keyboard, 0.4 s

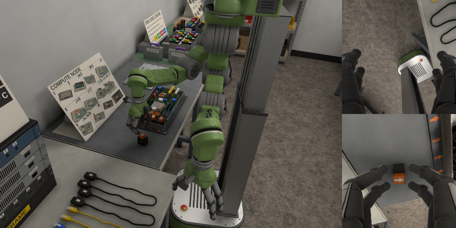R -114 781 979, 0 100 0, 59 0 81, 33, tips 18 -24 147, 18 25 147, -18 25 146, -18 -25 146. L 108 684 528, 0 100 0, -74 0 68, 126, tips 18 74 147, 18 -74 147, -18 -74 147, -18 74 147. Base. Camera 863, 2 58 82, 100 -4 0

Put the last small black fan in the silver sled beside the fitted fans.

R> a1 f5 s1 q1
